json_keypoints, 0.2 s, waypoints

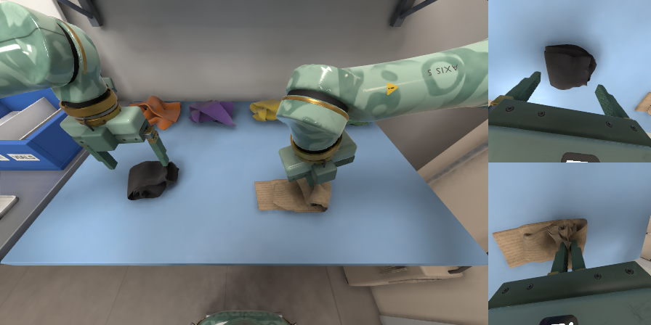R 442 -154 868, 12 -34 -93, 14 -92 35, 8. L 476 237 890, 0 -1 -100, 8 -100 1, 105. Base. Head 0 50. Camera 241 0 1166, 64 0 -77, 0 -100 0
{"right": {"points": [427.4, -113.7, 979.8, 440.3, -141.3, 862.9, 444.2, -167.6, 873.0]}, "left": {"points": [475.5, 237.5, 1010.0, 480.3, 174.1, 890.5, 470.7, 299.0, 889.5]}, "base": [0.0, 0.0, 0.000], "head": [-0.001, 0.873]}

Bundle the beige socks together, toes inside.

{"right": {"points": [420.7, -88.0, 966.3, 437.5, -131.7, 855.1, 441.6, -152.8, 866.8]}, "left": {"points": [475.4, 237.5, 1010.1, 480.2, 173.9, 890.6, 470.6, 298.8, 889.5]}, "base": [0.1, 0.1, 0.000]}
